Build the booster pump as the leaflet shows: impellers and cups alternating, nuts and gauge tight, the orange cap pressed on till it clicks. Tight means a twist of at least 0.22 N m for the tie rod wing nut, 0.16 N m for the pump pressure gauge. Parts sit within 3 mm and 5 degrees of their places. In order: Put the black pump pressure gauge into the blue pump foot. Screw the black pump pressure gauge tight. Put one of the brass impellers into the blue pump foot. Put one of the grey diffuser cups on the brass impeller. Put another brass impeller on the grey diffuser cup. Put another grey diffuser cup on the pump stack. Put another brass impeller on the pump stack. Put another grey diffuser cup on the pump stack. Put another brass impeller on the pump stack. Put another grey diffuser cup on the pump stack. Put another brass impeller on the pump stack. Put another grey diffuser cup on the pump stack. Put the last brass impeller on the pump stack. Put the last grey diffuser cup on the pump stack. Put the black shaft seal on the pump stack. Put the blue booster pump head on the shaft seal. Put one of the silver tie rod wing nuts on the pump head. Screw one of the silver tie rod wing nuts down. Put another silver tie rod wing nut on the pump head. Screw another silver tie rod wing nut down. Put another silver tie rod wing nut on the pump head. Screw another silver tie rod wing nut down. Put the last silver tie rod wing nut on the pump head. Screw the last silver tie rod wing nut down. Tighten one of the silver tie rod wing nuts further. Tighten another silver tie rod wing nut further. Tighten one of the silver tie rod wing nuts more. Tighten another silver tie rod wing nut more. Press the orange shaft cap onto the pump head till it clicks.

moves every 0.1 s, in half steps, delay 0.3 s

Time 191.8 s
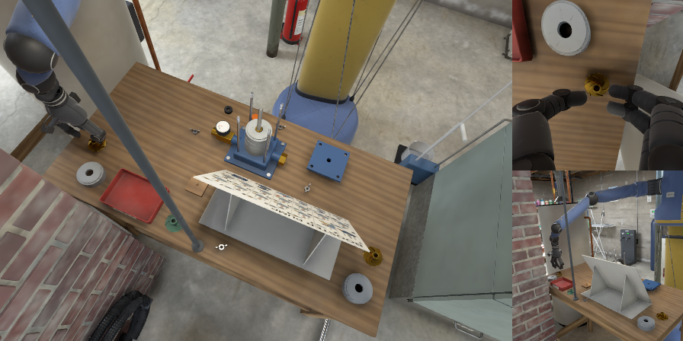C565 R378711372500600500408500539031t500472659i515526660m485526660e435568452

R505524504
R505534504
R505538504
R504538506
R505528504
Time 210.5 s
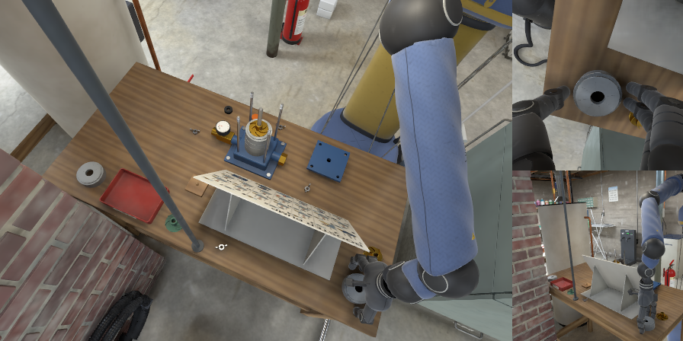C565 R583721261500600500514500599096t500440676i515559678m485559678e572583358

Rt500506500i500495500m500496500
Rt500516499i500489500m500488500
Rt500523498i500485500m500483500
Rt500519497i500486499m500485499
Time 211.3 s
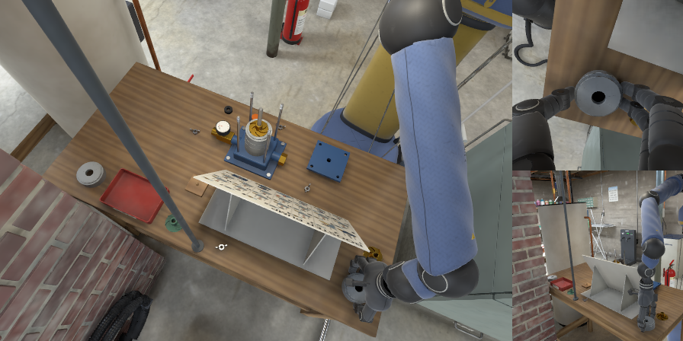C565 R583721261500600500514500599070t500453676i515547677m485546677e572583358

R501438503
R501414503m500485497
R501396503
R501384503
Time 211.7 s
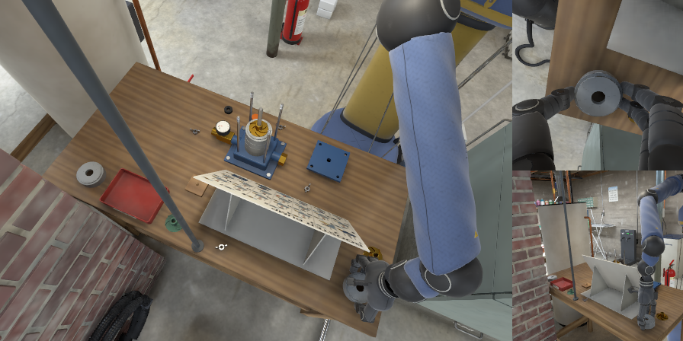C565 R583717261500600500514500599070t500453676i515546677m485546677e569580359

R502380501
R501376503
R503376503
R504376501t500518497
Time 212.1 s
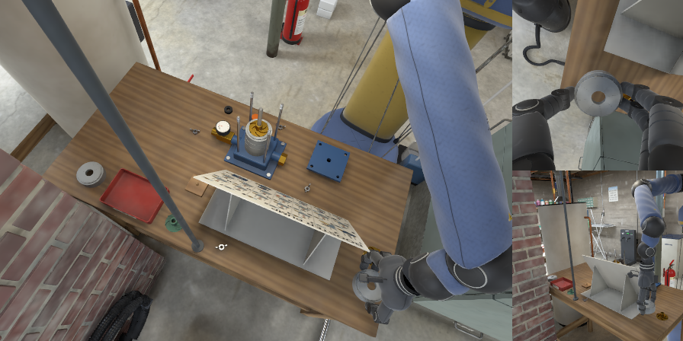C565 R583696261499600499514501599070t500453676i515546677m485546677e560564360

R500378504503502499500
R494392517503506499500
R484410530503510499500e471446521
R471434549501516498500e456438531
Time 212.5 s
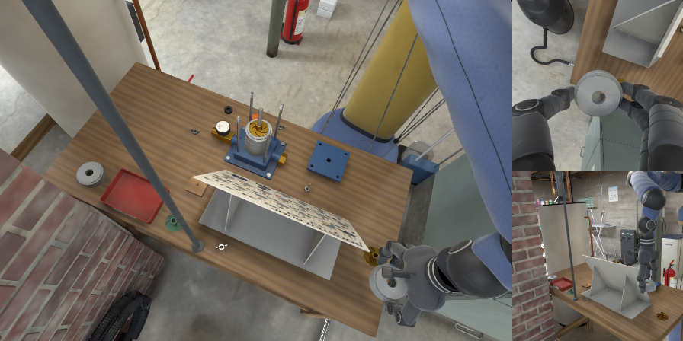C565 R583669261499600499514501599070t500453676i515546677m485546677e554546362

R458454565501520498500e440448541
R447476585503522499500e417476554
R438492596503522499500e405494565
R434502601502518501500e405500571
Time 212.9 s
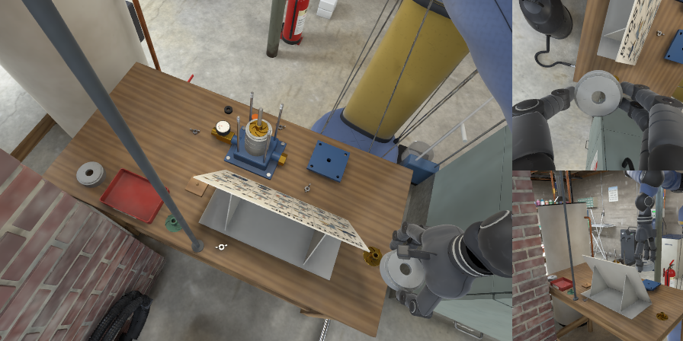C565 R579649267500600499522501598070t500453676i515546677m485546677e545531368

R435506604502512501500e410502573
R438508603503506499500e416504575
R436508602e422502577
R436510602e424504582
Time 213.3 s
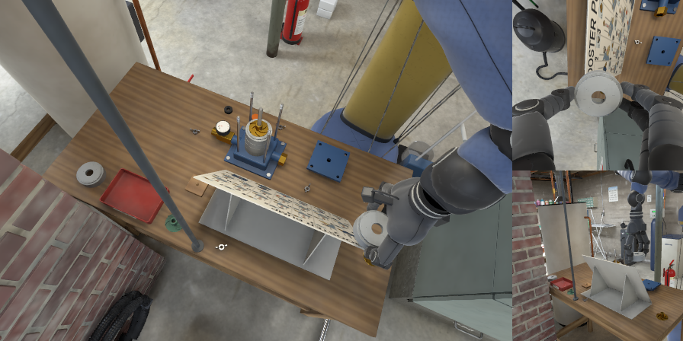C565 R565647287500600499537501593070t500453676i515546677m485546677e524526383

R437508600e430504585
R437508600e436502585
R436508602
R436508602
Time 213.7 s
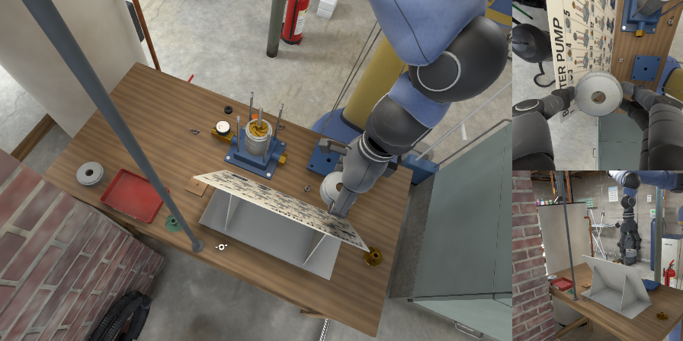C565 R549649312500600499539501592070t500453676i515546677m485546677e501525407

R436508602
R437508600e450506599
R438508601e456504599
R440506597e460508600
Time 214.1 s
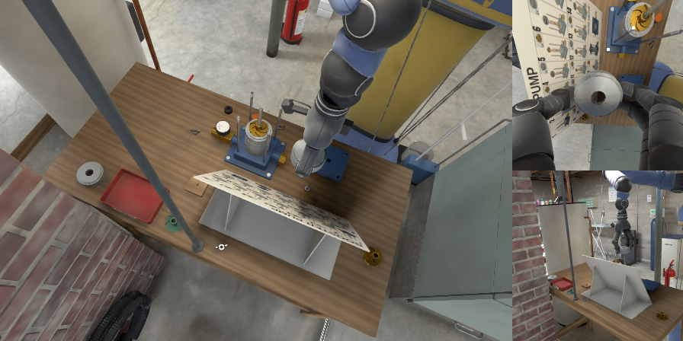C565 R536651332500600499539500592070t500453676i515546677m485546677e491525423

R441506593e465512598
R451504578e476508581
R463504563
R478502541
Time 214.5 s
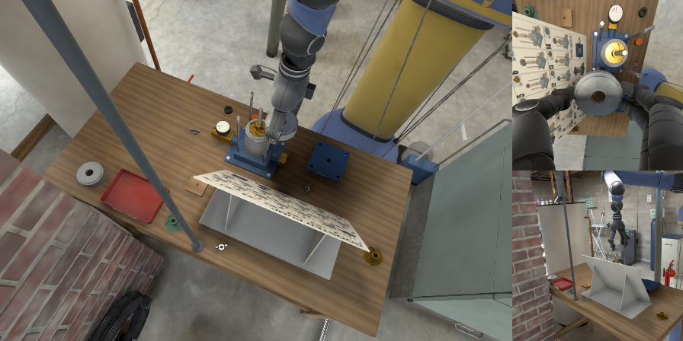C565 R521654354500600499539500592070t500453676i515546677m485546677e480526446

R487500523
R496498509
hold
hold
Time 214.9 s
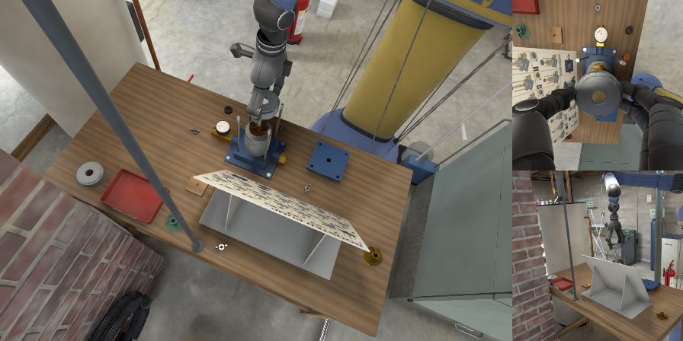C565 R512655368501600500539500592070t500453676i515546677m485546677e476528462

R502500501501502503500
R502504501
R505512498499500504500
R506524496500500506500
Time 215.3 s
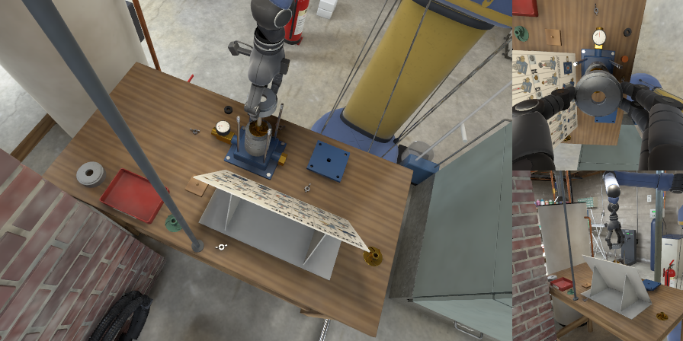C565 R511655369501600500539500592070t500453676i515546677m485546677e476528463

R505540498500500506500
R505552498e497528484
R504560500e497534486
R503560499e499536485
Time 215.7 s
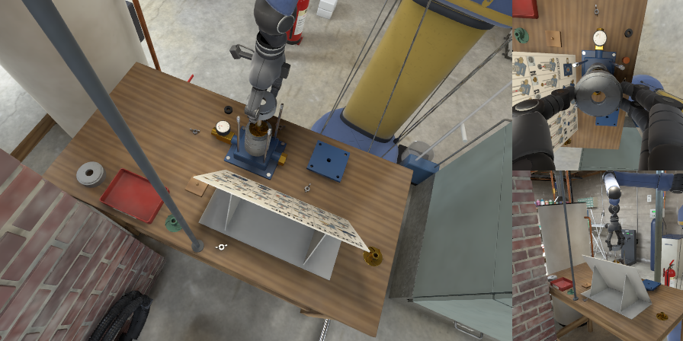C565 R511659369498600500540501592070t500453676i515546677m485546677e476529460

R503558503
R504546501
R504530501
R504516501
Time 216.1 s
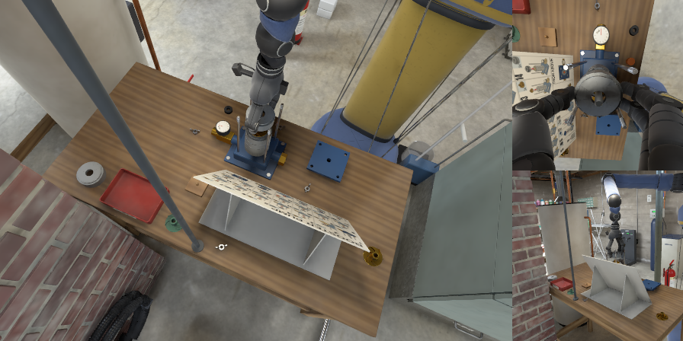C565 R511672368496600501540501592070t500453676i515546677m485546677e476536456

R504506501
hold
hold
hold
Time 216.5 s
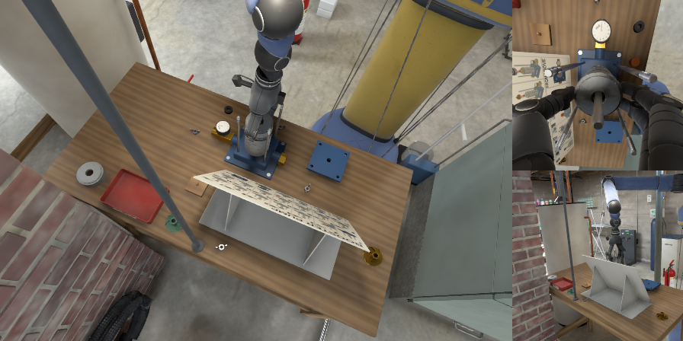C565 R511680369496600500540501592070t500453676i515546677m485546677e476541454

R503498499
R504502500
R504506501
R504506501
R504506501
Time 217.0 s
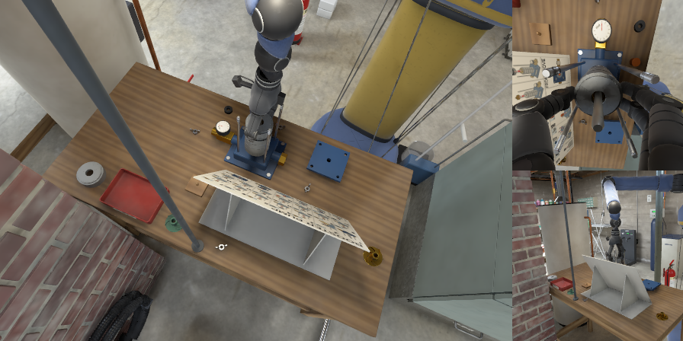C565 R511681368496600500540502592070t500453676i515546677m485546677e476541454

R502506501
R502508501
R502508501
R504494501
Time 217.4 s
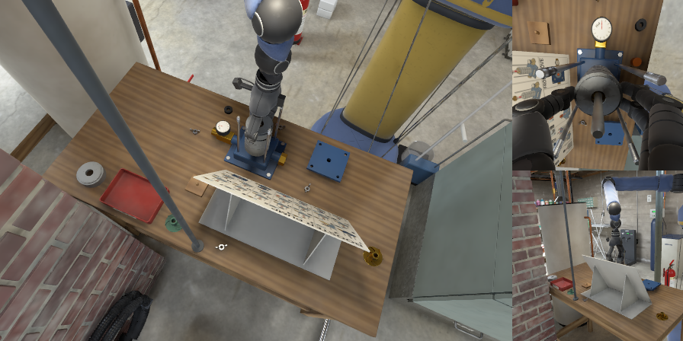C565 R511683368496600500540501592070t500453676i515546677m485546677e476542454

hold
hold
hold
hold
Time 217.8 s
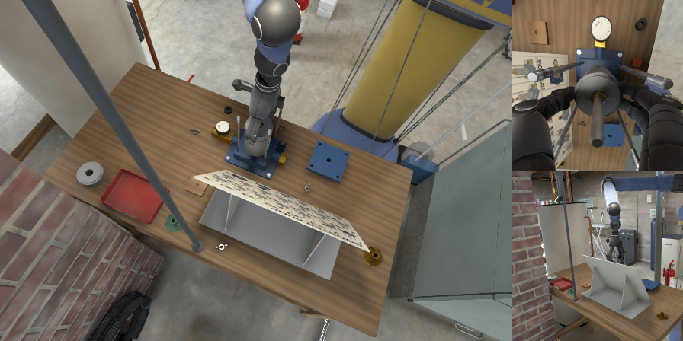C565 R511684369496600500540501592070t500453676i515546677m485546676e476543454

hold
R503498499
R503500497
Ri500487498m500486498
R504498500t500517497
R506500502
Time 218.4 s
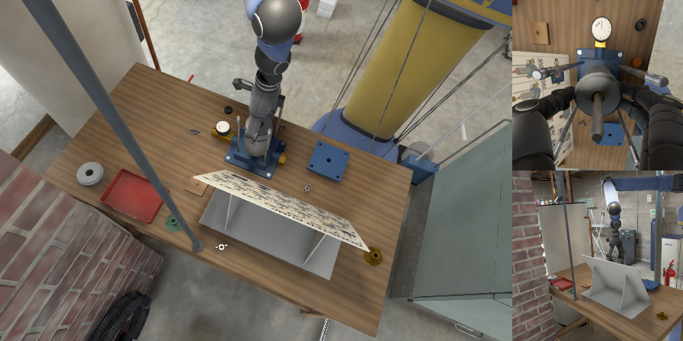C565 R511683368496600500540502592070t500453676i515546677m485546676e476543454

R505500504
R502500505
R500500504
R499500502
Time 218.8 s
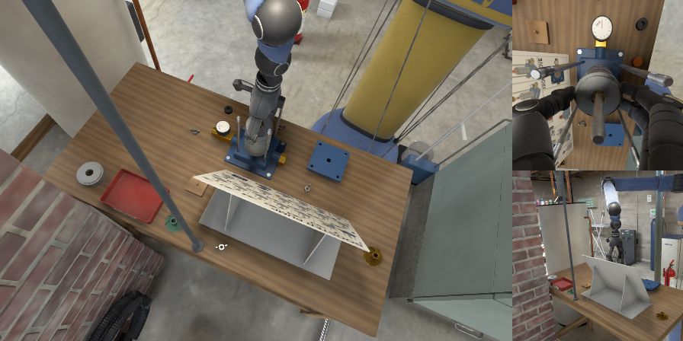C565 R512684368496600500540502592070t500453676i515546677m485546676e476543454

R498500499
R499500497
hold
R503500497
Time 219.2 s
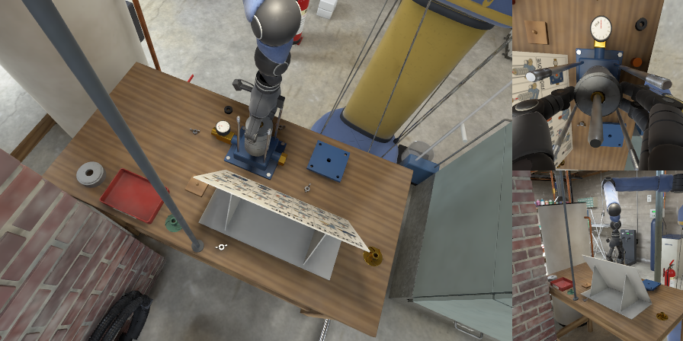C565 R511684369496600500540501592070t500453676i515546677m485546676e475543454

R505500498
hold
R504498501
hold
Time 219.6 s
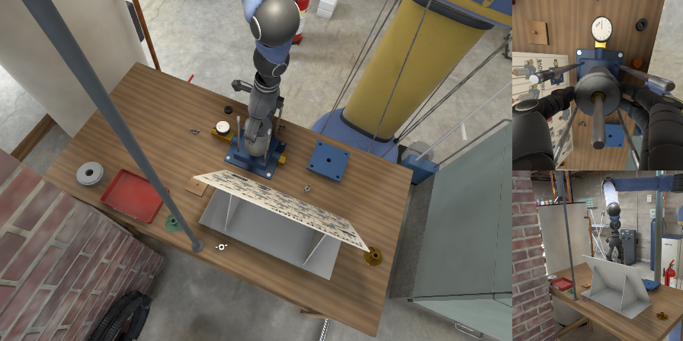C565 R511684368497600500540501592070t500453676i515546677m485546676e476543453

hold
Rt500513498i500490499m500490499
Rt500504500i500497500m500497500
Rt500499501i500501501m500501502
Rt500498501i500502501m500502502
Rt500497500i500503500m500503501
Rt500497500i500504500m500504500
Rt500491500i500509500m500509500
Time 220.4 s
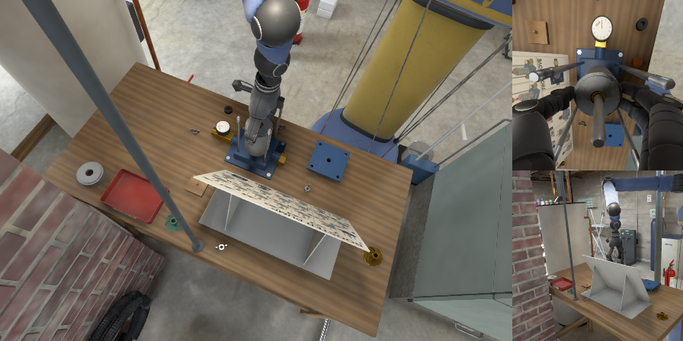C565 R511684368496600500540501592074t500451677i515547678m485547678e476543453

Rt500493500
Ri500505500
hold
hold
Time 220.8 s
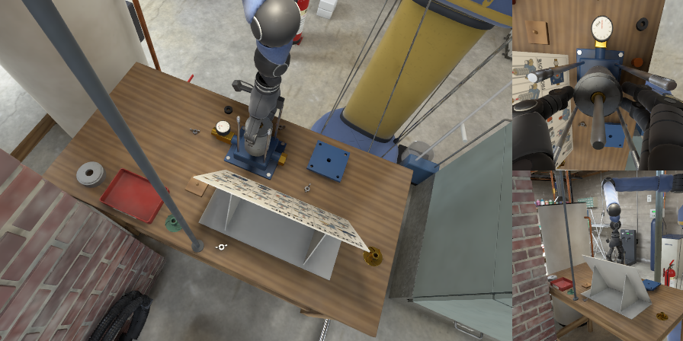C565 R511685368496600500540501592083t500446677i515552678m485552678e476544454

hold
R504488501t500508500i500491500m500492500
R504478501t500512497i500488497m500488497
R504458501t500511495i500488494m500488495
R504438501t500510490i500488486m500488487
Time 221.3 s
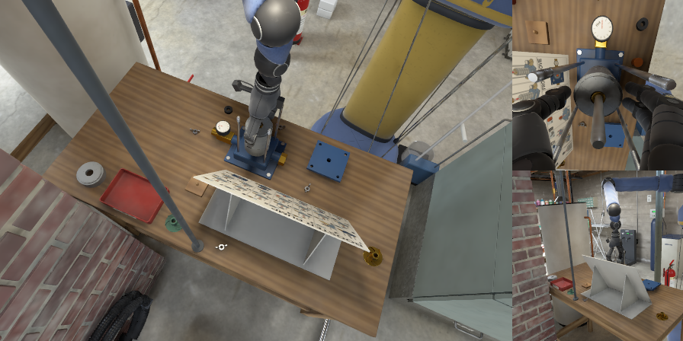C565 R511684368496600500540501592092t500442677i515556678m485557678e476544454

R504416500t500508498i500495501m500495501e499460519
R510402497t500516496i500489499m500489498e503450514
R526406486501504498500t500524491i500483496m500483495e506454500
R543422478501508498500t500498495i500495487m500495487e512462479
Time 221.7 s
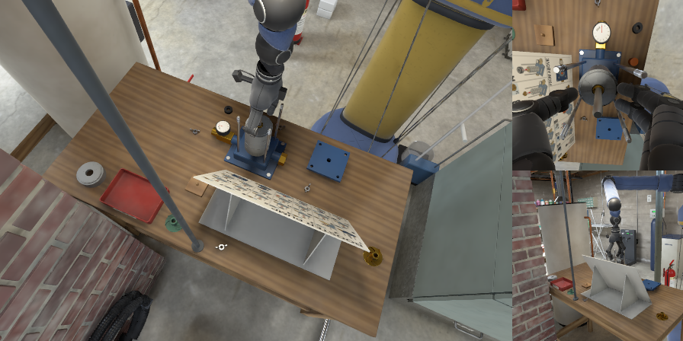C565 R511674369496600500540502592060t500457669i515539668m485540669e475539456

R563444464503510499500t500497492i500498490m500498490
R582466452503514499500t500496495i500499495m500499495
R597484442500516500500
R604494439500518500500t500502499m500497500e533502406
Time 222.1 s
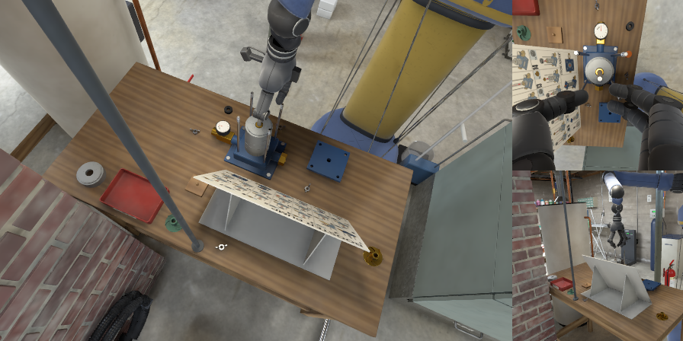C565 R518655365497600499544502590036t500470664i515528662m485529663e477529456

R609498438499518497500t500496502i500497499m500497499e541502402
R609496438499518497500t500502500i500499500m500499500
R608496440499520497500t500503499
R609498438499520497500e552512406
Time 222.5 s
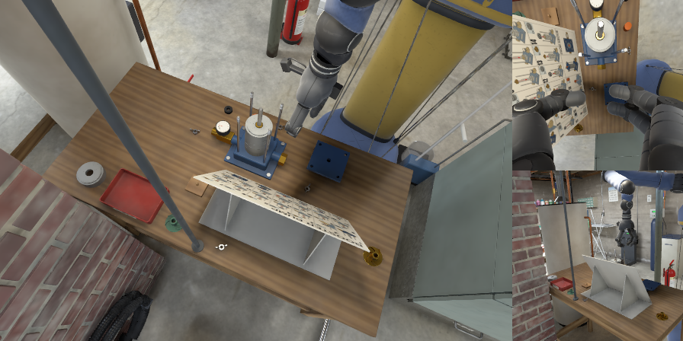C565 R542653350497600500556501583034t500469659i515526660m485526660e486526432

R609498438499518497500
R609496438499518497500e566490411
R607500438499518497500e576478411
R602502438498516499500e574494417
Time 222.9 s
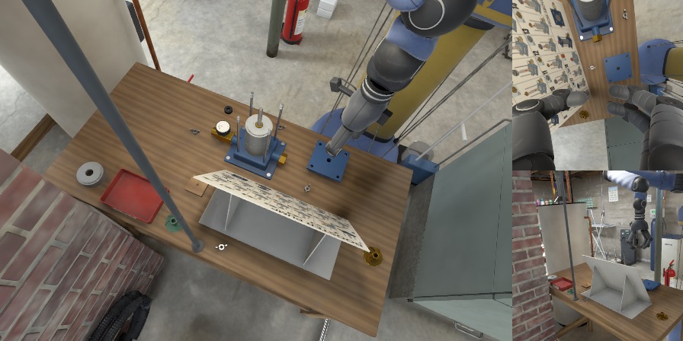C565 R562653338499600500567501575031t500472659i515526660m485526660e495528416

R590516438498514499500e564522426
R574532440499512497500e557540434
R553554439499510497500e552552441
R536572439498506499500
